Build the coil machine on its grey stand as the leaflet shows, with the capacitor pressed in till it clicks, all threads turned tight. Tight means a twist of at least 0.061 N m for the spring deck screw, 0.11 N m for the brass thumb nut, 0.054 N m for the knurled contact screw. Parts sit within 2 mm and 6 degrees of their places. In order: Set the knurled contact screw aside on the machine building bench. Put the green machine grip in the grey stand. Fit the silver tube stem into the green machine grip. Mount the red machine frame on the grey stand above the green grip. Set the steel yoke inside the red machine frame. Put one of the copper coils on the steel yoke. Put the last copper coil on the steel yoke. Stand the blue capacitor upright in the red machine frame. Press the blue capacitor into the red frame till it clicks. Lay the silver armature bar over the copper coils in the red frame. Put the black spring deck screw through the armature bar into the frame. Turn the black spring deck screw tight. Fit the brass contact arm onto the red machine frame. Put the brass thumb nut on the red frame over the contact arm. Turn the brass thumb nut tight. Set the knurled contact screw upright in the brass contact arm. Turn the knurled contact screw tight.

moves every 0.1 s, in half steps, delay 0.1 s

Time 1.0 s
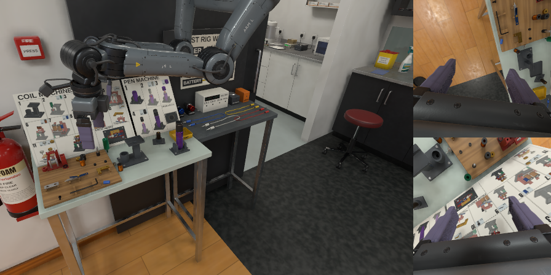C531 R387603489489598483403486481094e473558535 L425590395491599507490492599094e508546431

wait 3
Le506504508
hold
R503498500 L503500500498502501460
R514492501 L507498497497514505460
R531486503 L518500493493530511460
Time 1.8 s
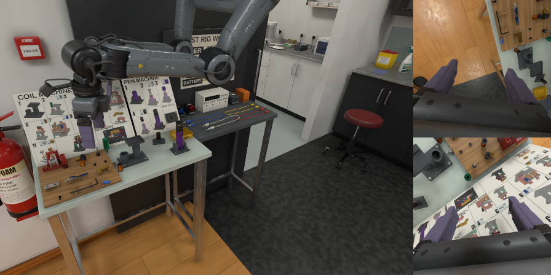C531 R387603489489598483403486481094e474558535 L425590395491599506490493599080e509547432

R555474504 L532502489485552517470
R575464506 L543500486476572525500
R582462509 L550500482469582525500
R576464508 L552500481465586523500
R557472503 L552498481462586520500
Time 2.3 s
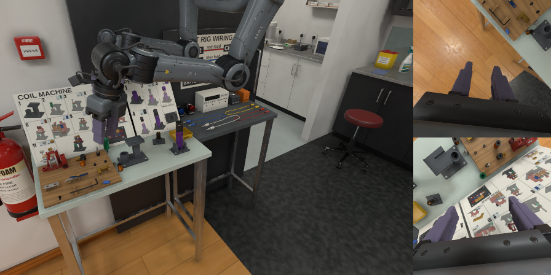C531 R403595491489598483403486482094e481559548 L434590392475597498544513589036e523554440

R535482502 L553498483458582518500e542512558
R516492500 L552496481454580514500e538508547
R504498499 L555496482450582512500e536504535
L553498483451578509500e539504520
L553498483448576506500e551506502
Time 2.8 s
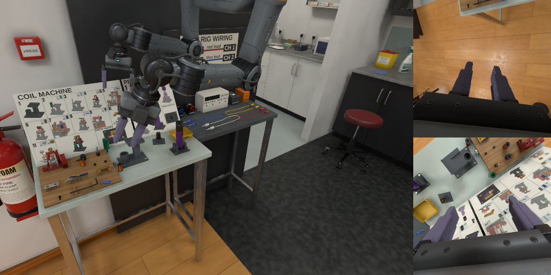C531 R412590492489598483403486481094e483558556 L449589387454588487586547520036e535557454

L556498483446574503500e573510482
L554498484443572500500e596508463
L555500482442570495500e610498455
L556498483442570493500e613488455
L557498485441568491500
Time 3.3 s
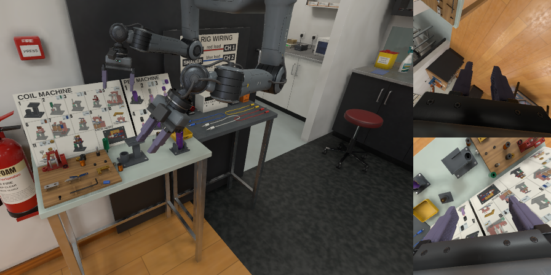C531 R412590491489598483403486481094e483558556 L466588381441578479565530430036e565557446

L557500485442566488500
L557500485441566484500
L557498482439566482500
L559498483442564480500
L559500483443564477500
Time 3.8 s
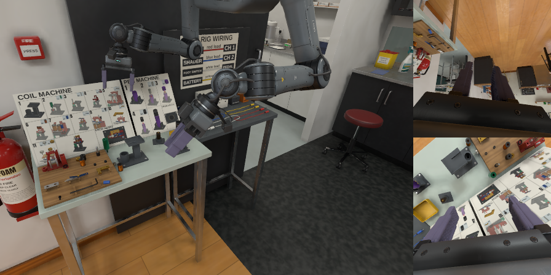C531 R412591491489598483403486481094e483558556 L481588377437574475513479403036e587550437

L559500483443566474500e566452470
L560502485443566471500
L560502485445566470500
L559500483448566468500
L560500485449568466500e541448472
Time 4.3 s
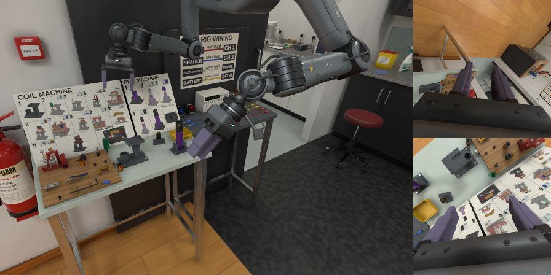C531 R412591492489598483403486481094e483558556 L497588373441576474448439441036e606535428

L561502484451570465500e537450475
L563504485454572463500e536440465
L561500484456572461500
L560502485459574462500
L561504486461576462500e518456481
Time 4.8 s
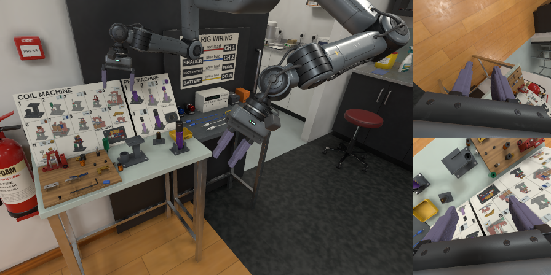C531 R412590491489598483403486481094e483558556 L515588369451583474413454518036e617518419

L560502485466574461500e511490507
L555502489471568464500e501514520
L539500491479552474500e500510513
L526502494487532484500e499502506
L512500496495516491500e498504501
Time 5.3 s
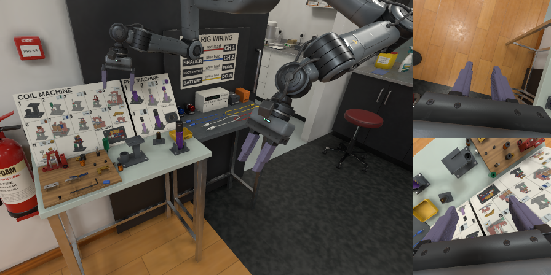C531 R412591492489598483403486481094e483558556 L530588366464590476438496578036e620514419

L503500497
hold
hold
B500501500
B500508500
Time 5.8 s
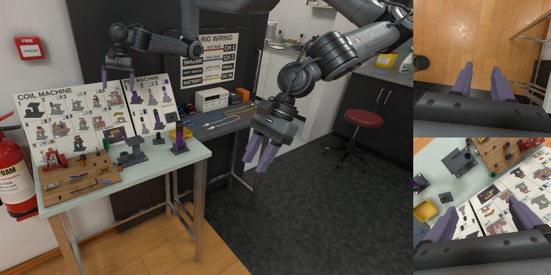C531 R412591491489598483403486481094e483558556 L531589365466591476443500582036e620515419

B500521500
B499535500
B499546500
B499554500
B498557500
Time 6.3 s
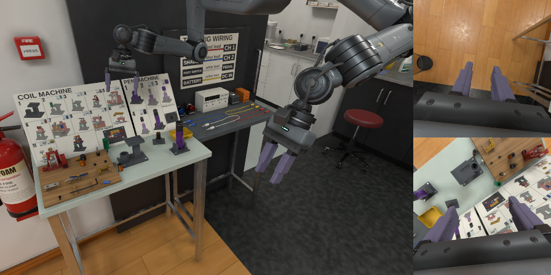C531 R420591480489598483403486481094e492558545 L539589354466591476443500582036e628515407

B498556500
B499550500
B500541500
B500529500
B499514500
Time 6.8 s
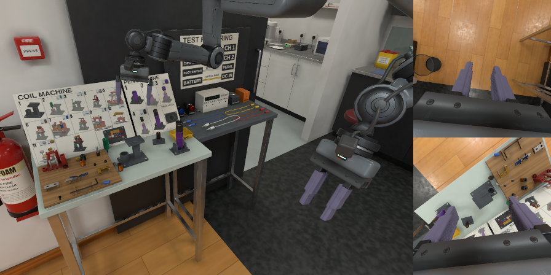C531 R438591455489598483403486481094e510558519 L558588328466591476443500582036e646515382

B499503498
B500498494
B500499487
B500500480
B500500473
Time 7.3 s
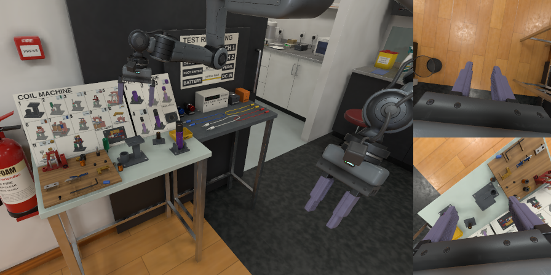C531 R439590456489598483402486483094e512558519 L556589327465591477445500583036e645515379

B500500467
B500501462
B500501456
B500500450
B500500445
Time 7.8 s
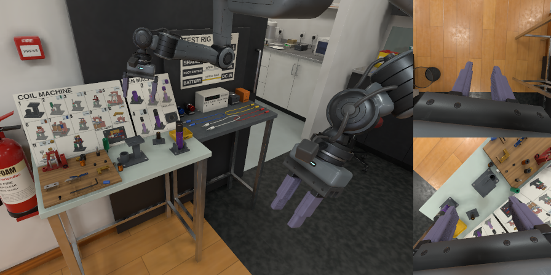C531 R439591471486598485401486497094e520558524 L537589328462591482457500590036e633515367

B500500440
B500500436
B500500432
B500500429
B500500426
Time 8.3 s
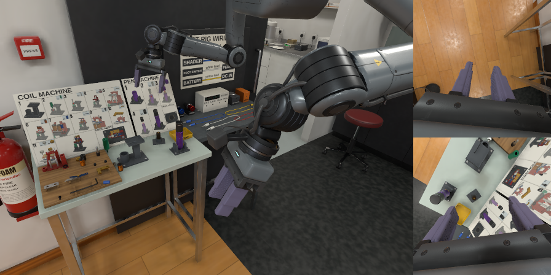C531 R443590498483598489403486520094e534558530 L505589335459591491479500598036e607515350

B500500423
B500500421
B500500419
B500500419
B500500418
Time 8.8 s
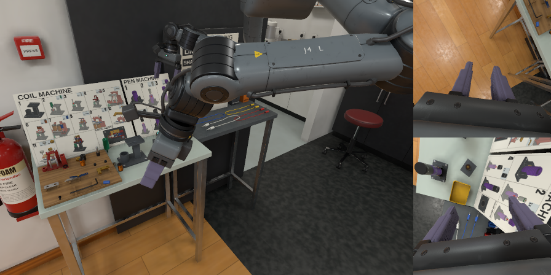C531 R458590528481598494414486548094e555558531 L468589355459591504509500600036e570515339

B500500418
B500500418
B500500420
B500500422
B500500424
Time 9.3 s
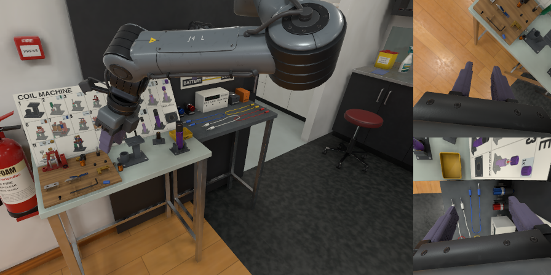C531 R483590554480598500433486573094e575558527 L438589386462591517540500592036e530515339

B500500426
B500500430
B500500434
B500500438
B500500442
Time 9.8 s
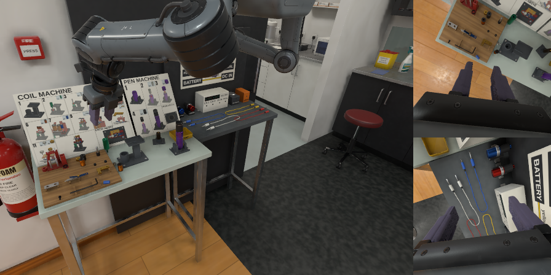C531 R510590570481598506456486589094e592558518 L420589421468591527564500577036e495515350

B500500447
B500500452
B500500458
B500500464
B500500470
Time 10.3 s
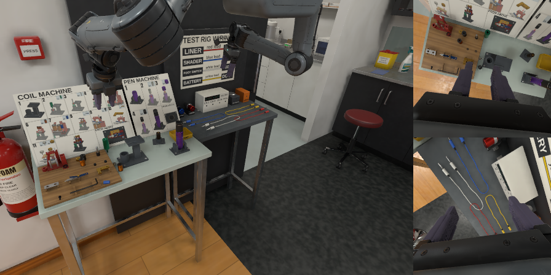C531 R532590576482598510475486596094e601558508 L414589448474591533578500562036e474515363

B500500476
B500500482
B500500489
hold
hold
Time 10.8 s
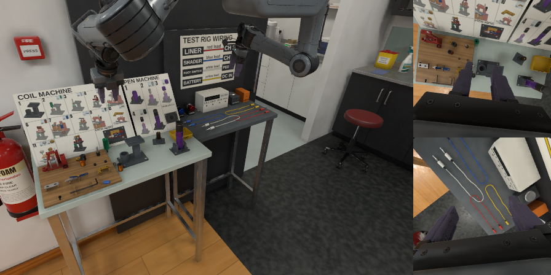C531 R542591577483598511483486598094e605558504 L413589460477591535583500555036e465515370

hold
hold
hold
R500508500e500508500 L500508500e500508500
R500524500e500524500 L500524500e500524500
R500540500e499538498 L500538500e500538500
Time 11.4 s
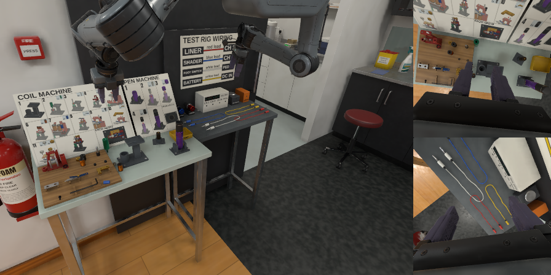C531 R542591577483598511483486598094e605559504 L413589459477591535583500555036e465515370

R500548500e497542497 L500548500e501544502
R500550500e498540494 L500550500e503544500
R500544500e499540496 L500544500e501542502
R500538500e500540500 L500540500e500540500
R500534500e503540503 L500534500e499538498
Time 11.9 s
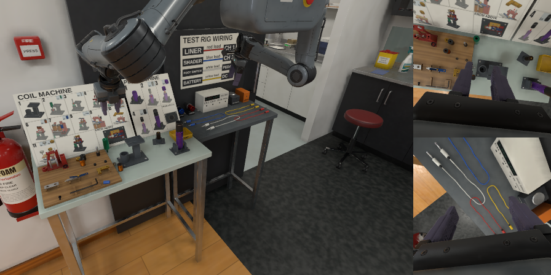C531 R542604577483598511483486598094e604570503 L413602459477591535583500555036e466527371

R500524500e506538508 L500524500e496532498
hold
hold
hold
hold
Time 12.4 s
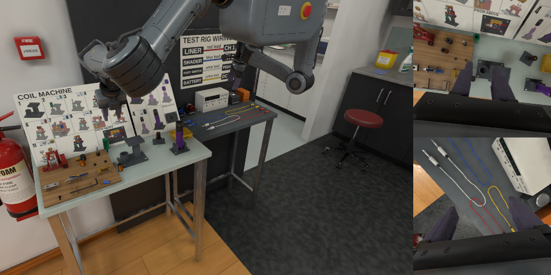C531 R542609577483598511483486598094e605577504 L413607460477591535583500555036e465533370

hold
L500510500501490494495
L500524497501478486500
L498542494500460474500
L495558491499442464500
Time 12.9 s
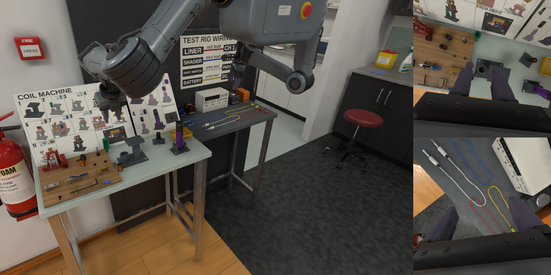C531 R542609577483598511483486598094e605577504 L413610459479592534578495562036e464534371

L495566491498432460500
L497572490494428458500e473544550
L497572490488424460500e476546556
L498570491487422462500e474540557
L497572490485424466500e463526553
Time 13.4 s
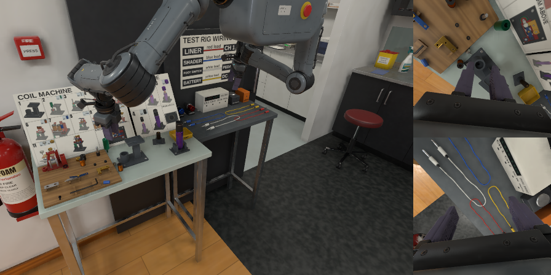C531 R542609577483598511483486598094e605577504 L412628457497598522519479596031e457545383

L497572490482426468500e458516552
R500500500 L498568491481436474500e465516552
L501564494483452483500e481522549
L503548497490472490500
L503526500496488495500
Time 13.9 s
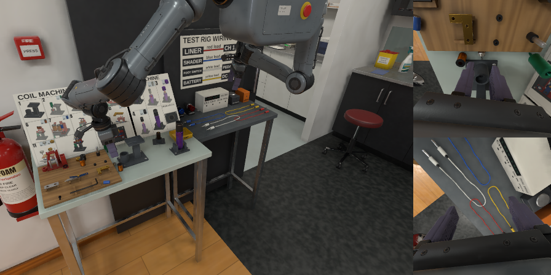C531 R542609577483598511483486598094e605577504 L411648454514599510454498589031e448551398

L500510500
hold
hold
L500504500502494499500
L500506500503488497500
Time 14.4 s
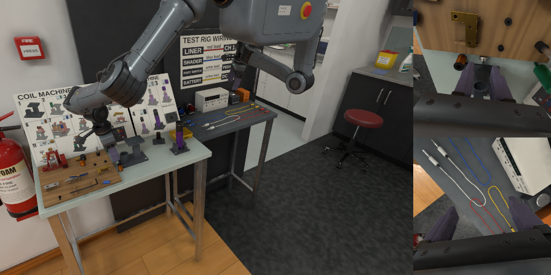C531 R542609577483598511483486598094e605577504 L412651454516598509449500586031e448553401

L502512499503482495500
L503518500505480493500
L503520503505486496500
L503518503503492497500
L503518503
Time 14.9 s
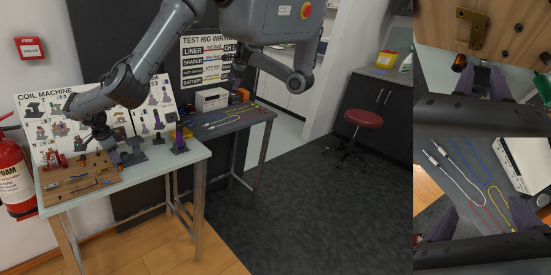C531 R542609577483598511483486598094e605577504 L412655454518597515437500578031e450555402

L503516503
L503512503
hold
L502502499
hold
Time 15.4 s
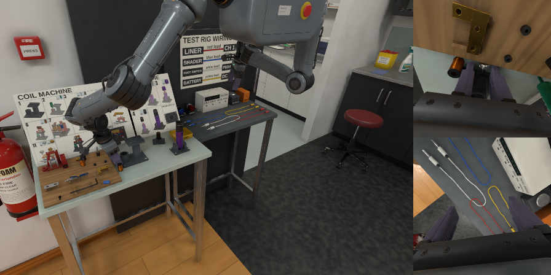C531 R542609577483598511483486598094e605577504 L413659455518597516436500577031e451556404

hold
hold
L500500500500500500469
hold
hold
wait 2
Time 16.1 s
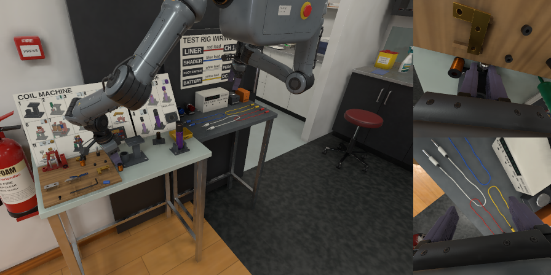C531 R542609577483598511483486598094e605577504 L413659455518597516436500577014e451556403

hold
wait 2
L500488497500498500500
L499474493497492500500
L505456483493472501500
L511446478488450502500e537496457
